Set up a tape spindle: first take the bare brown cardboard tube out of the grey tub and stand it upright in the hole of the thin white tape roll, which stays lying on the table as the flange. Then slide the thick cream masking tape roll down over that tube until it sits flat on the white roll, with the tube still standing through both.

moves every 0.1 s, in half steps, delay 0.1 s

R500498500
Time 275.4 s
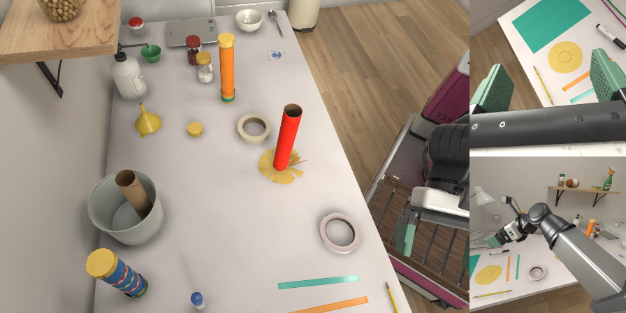C557 R583625282478549416404503526094e614609336

R486500503502502500500
R467500508506504499500
R440502514512508497500
R419504521516512496500
R400504528518516496500
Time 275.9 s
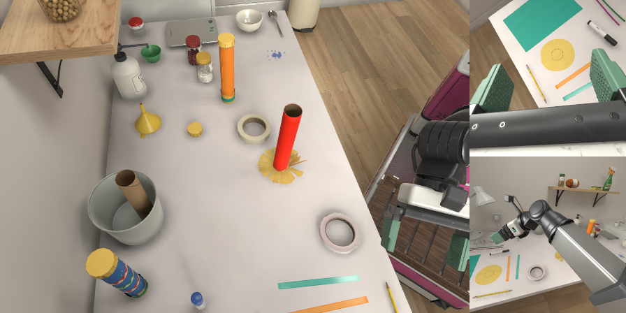C557 R573626285475555420405502531094e605607336

R390504530519518493500
R388504530519518493500
R388504528517516494500
R386504531515516494500
R386504529513518493500
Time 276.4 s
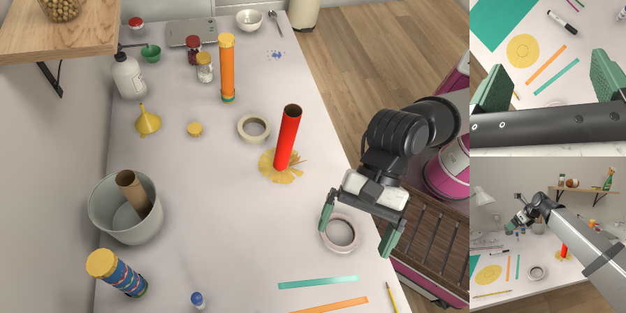C557 R545627293468568434411502545094e582602336

R388504530513518493500
R388502530513518495500
R388500530511518495500
R388502530509518496500
R388502528509516496500
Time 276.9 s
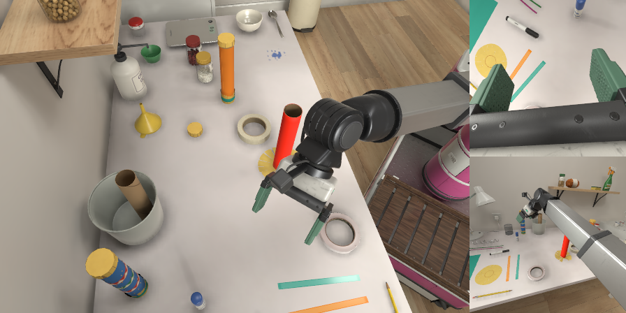C557 R516628301463575446419501558094e557599337

R388502528507516496500
R388502530507518494500
R390502530507518494500
R388502530507518496500
R388502530505516497500
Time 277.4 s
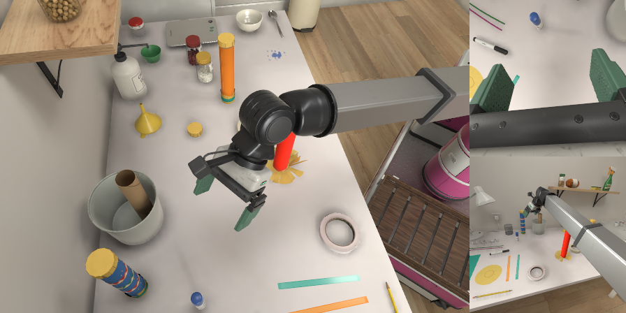C557 R491629308459580455427501568094e536598338

R389502528505516497500
R389500528505516497500
R388500528505518497500
R388500530503518495500
R393500527503516495500
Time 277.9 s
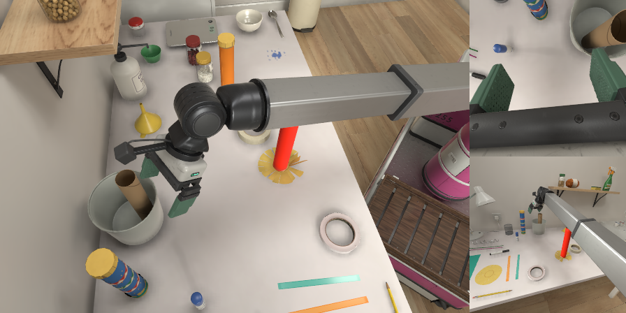C557 R460630316456583466439501579094e504596340

R402500527503516497500
R417500522504514499500
R436500517502510500500
R463498509
R484498504502502500500
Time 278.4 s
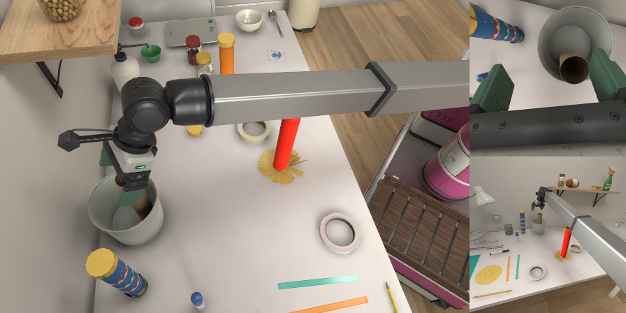C557 R441631321455585472447500585094e486596342

R500496498
hold
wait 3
R501496498
R503494497
hold
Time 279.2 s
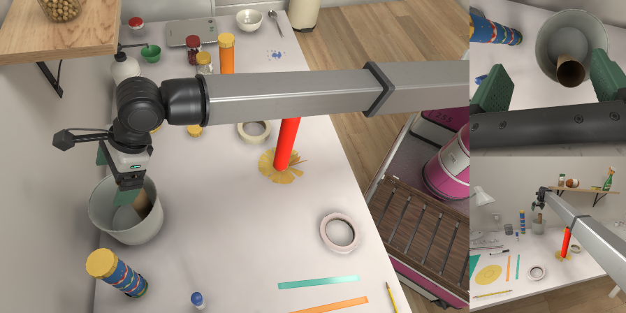C557 R440630321455585472447500585094e486596342

hold
hold
R495504514500500500466
R488512527
R483532535
R488548527
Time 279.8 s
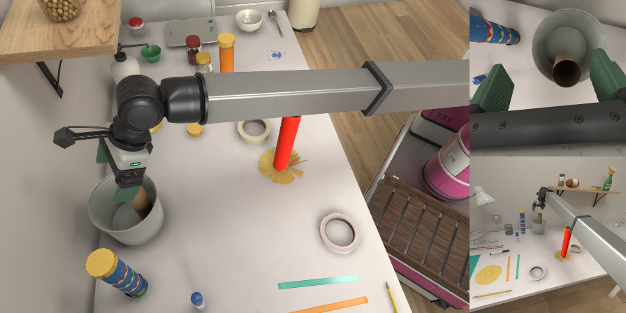C557 R439632325455585472447500585068e484598346

R493564516
R499568504
R501564498
R504546499
R502522500
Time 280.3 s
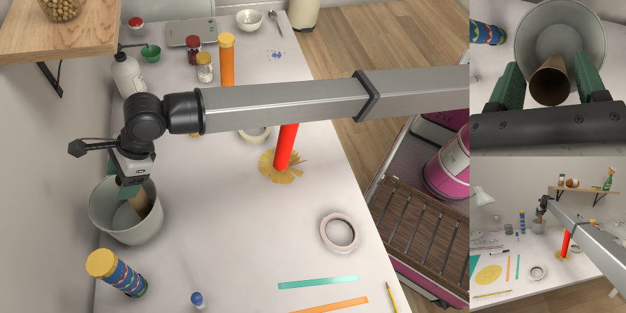C557 R437648328455585472447500585060e483613348

R501506498
R501498498
hold
hold
R501496498498500500497
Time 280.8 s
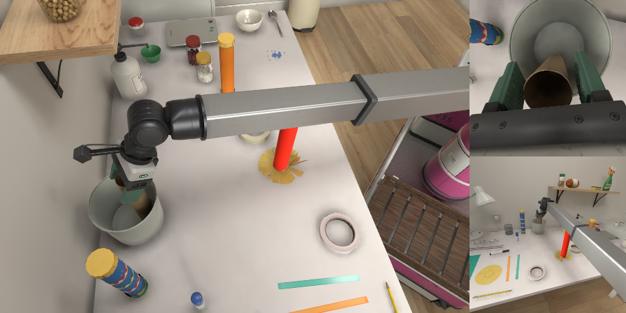C557 R437650328455585472447500585060e483614348

R501496498498500500496
R502496500500500500497
hold
R502496500500500500497
hold
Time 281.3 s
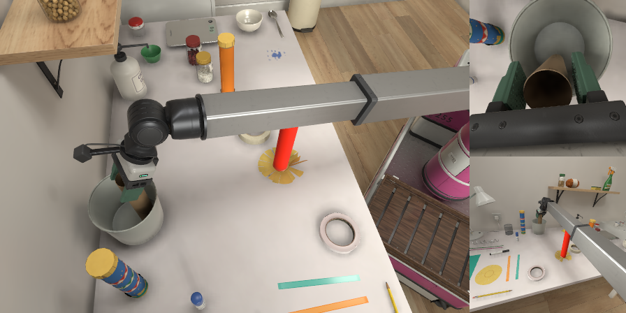C557 R437650328455585472447500585051e483614348

R501498498500500500497
hold
R501498498500500500497
hold
R500496500500500500497
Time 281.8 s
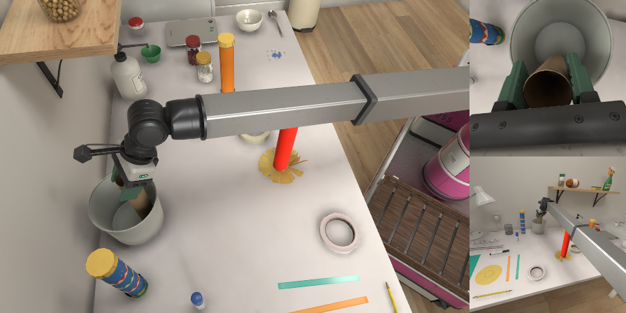C557 R437651328455585472447500585045e483614348

hold
R502496500500500500497
hold
R501486498
R501466498
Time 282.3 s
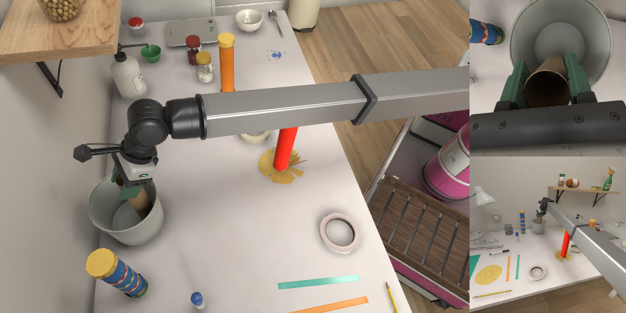C557 R437650328455585472447501585041e483614348

R501438498500500500497
R502412500
R500394500
R500384500
R500384498
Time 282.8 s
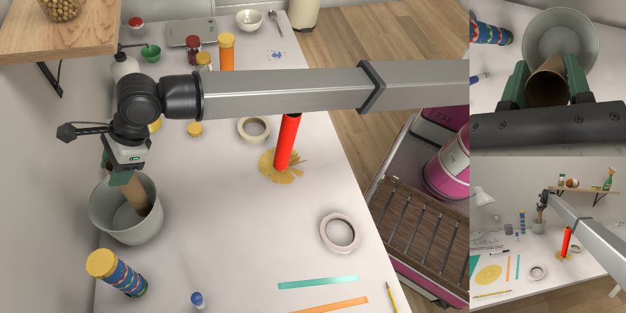C557 R437629328455585472447501585039e483594348

R501390498
R514410497
R538436495500498502500
R568464494500496502500
R595488492500494500500
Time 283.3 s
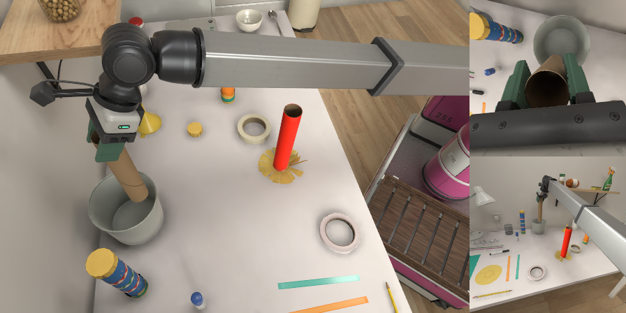C557 R442610327455585471447500585039e485578348

R611504490500494500500
R617514489500494500500
R617518489500494500500
R615522490500494500500
R617522489500494500500
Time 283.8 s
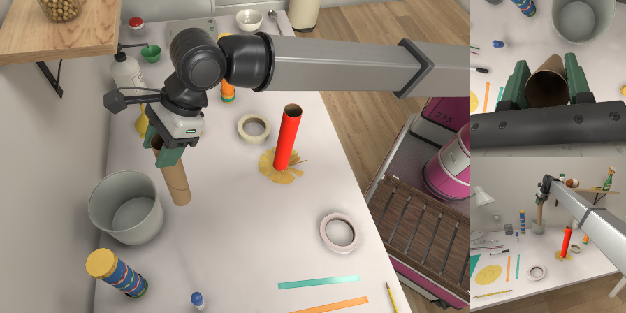C557 R472614325457585469442500581039e515581348

R617524489500494500500
R614524488500492500500
R614524488502492500500
R614524488502494500500
R615524490500494498500
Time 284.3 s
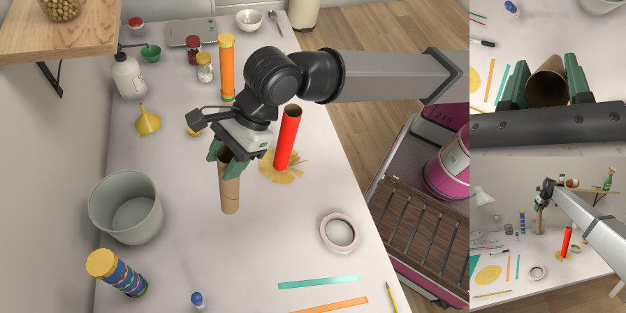C557 R497620323458585467438500578039e537586347

R615524490500494498500
R617524489500494500500
R616526487500494500500
R615526490500494500500
R613526490500494500500
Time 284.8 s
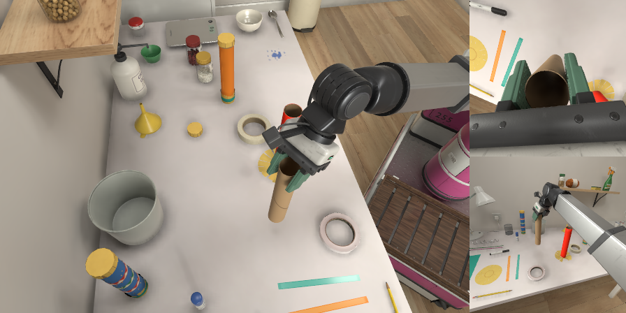C557 R529627320460585465434500575039e570595347

R615524490500494500500
R615524490500494500500
R616524487500492498500
R610524488500492498500
R603526490500494500500
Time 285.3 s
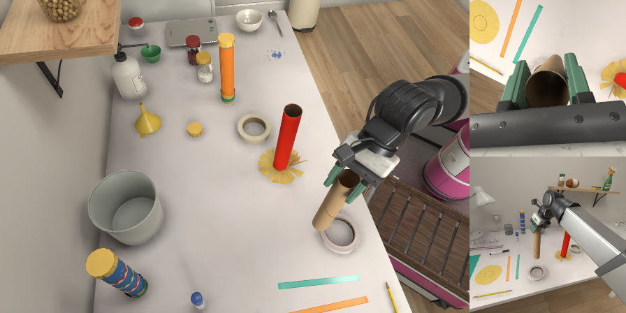C557 R557634318463585462429500571039e597601347

R583530493500496500500
R556534495
R528528497
R512514497
hold
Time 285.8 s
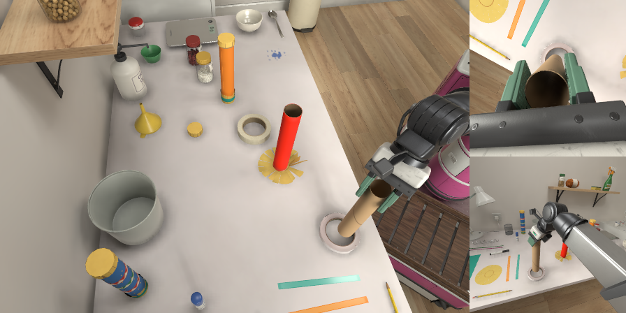C557 R570641317463585462428500569039e609607347

hold
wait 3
R498500500
hold
hold
hold
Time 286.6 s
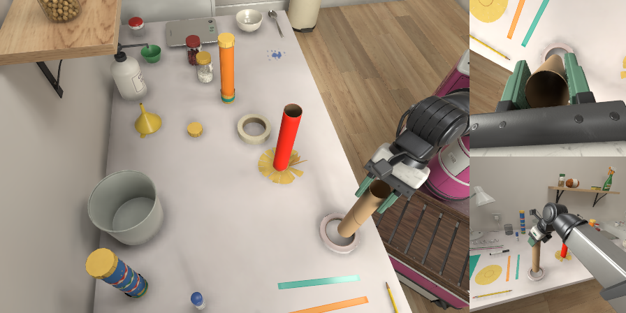C557 R570641317463585461428500569039e609608347

R497518497
R492536494
R493544496
R498536499
R502526500
R501518498
